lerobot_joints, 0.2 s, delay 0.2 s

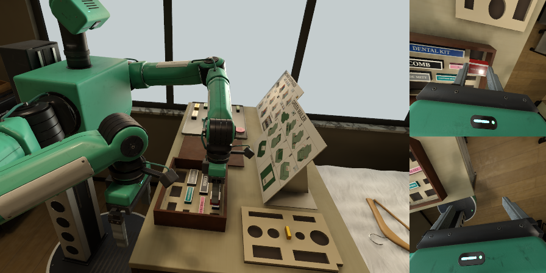R joints 101 82 -84 129 -78 102 -132, 404 -391 1034, 1 1 -100, 0 -100 -1, 110. L joints 100 -1 -103 82 -78 71 86, 555 -161 931, 2 -14 -99, 9 -99 14, 42. Torso joints 585. Base. Camera 608 -749 1469, -14 86 -49, 98 19 4
{"right_j1.pos": 100.9, "right_j2.pos": 82.2, "right_j3.pos": -83.5, "right_j4.pos": 128.8, "right_j5.pos": -78.2, "right_j6.pos": 101.9, "right_j7.pos": -132.1, "right_grip.pos": 100, "left_j1.pos": 99.7, "left_j2.pos": -0.7, "left_j3.pos": -102.8, "left_j4.pos": 81.7, "left_j5.pos": -78.4, "left_j6.pos": 70.8, "left_j7.pos": 85.5, "left_grip.pos": 38, "t1.pos": 584.6, "forward.pos": 0.0, "left.pos": 0.0, "turn_left.pos": 0.0}

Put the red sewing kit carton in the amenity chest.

{"right_j1.pos": 100.9, "right_j2.pos": 82.2, "right_j3.pos": -83.5, "right_j4.pos": 128.8, "right_j5.pos": -78.2, "right_j6.pos": 101.9, "right_j7.pos": -132.1, "right_grip.pos": 100, "left_j1.pos": 99.1, "left_j2.pos": -1.7, "left_j3.pos": -102.9, "left_j4.pos": 80.4, "left_j5.pos": -78.8, "left_j6.pos": 70.3, "left_j7.pos": 85.3, "left_grip.pos": 34, "t1.pos": 584.6, "forward.pos": 0.0, "left.pos": 0.0, "turn_left.pos": 0.0}
